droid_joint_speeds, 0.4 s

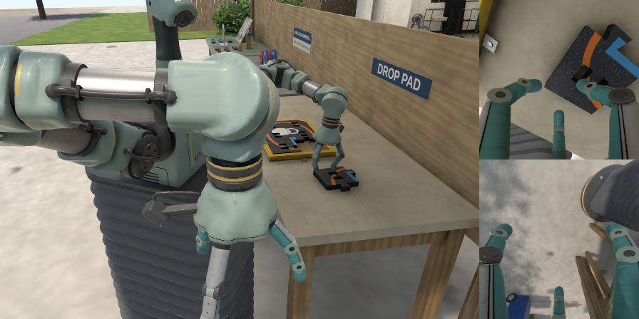R joints -9 123 17 110 -89 102 84, 363 -417 1158, 0 0 -100, 0 100 0, 142, tips 0 -82 147, 71 41 147, -71 41 147. L joints 77 82 -87 116 -125 103 11, 345 436 906, -9 -2 -100, 99 14 -9, 59, tips 0 38 147, 32 -19 146, -32 -19 146. Torso joints 378. Base. Camera 495 -722 1498, -34 83 -45, 93 37 -2

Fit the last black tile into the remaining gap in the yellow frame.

[0.00, 0.00, 0.00, 0.00, 0.00, 0.00, 0.00, 0.00, 0.000, 0.000, 0.000, 0.000, 0.000, 0.000, 0.000, 0.000, 0.000, -0.08, -0.02, -0.03, -0.02, 0.00, -0.11, 0.03, 0.58, 0.000, 0.000, 0.000, 0.000, 0.000, 0.000, 0.000, 0.000, 0.000, 0.000, 0.000, 0.000, 0.000]
